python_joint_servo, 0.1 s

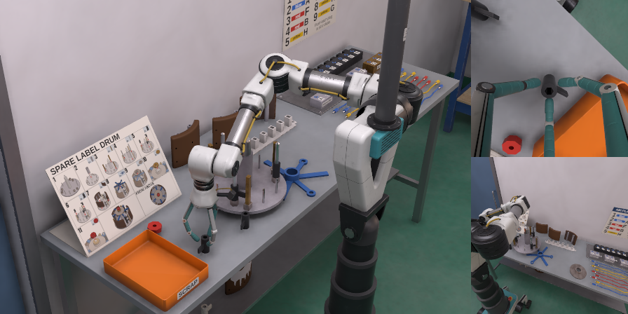R joints 96 -12 -113 96 92 -66 8, 398 249 51, 0 0 -100, -16 99 0, 34, tips 0 -24 199, 20 12 199, -20 11 199. Torso joints 400. Base. Camera -708 1463 1463, 52 -64 -56, -77 -63 1
arm.servo_j([1.675, -0.216, -1.973, 1.678, 1.612, -1.144, 0.141])
arm.gripper.move(0.034)
arm.move_thumb(0.000, -0.024, 0.199)
arm.move_index(0.020, 0.012, 0.199)
arm.move_middle(-0.020, 0.011, 0.199)
torso.move(0.400)
base.move(0.000, 0.000, 0.000)

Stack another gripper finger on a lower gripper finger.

arm.servo_j([1.669, -0.216, -1.979, 1.677, 1.604, -1.140, 0.143])
arm.gripper.move(0.027)
arm.move_thumb(0.000, -0.020, 0.199)
arm.move_index(0.017, 0.010, 0.199)
arm.move_middle(-0.016, 0.009, 0.199)
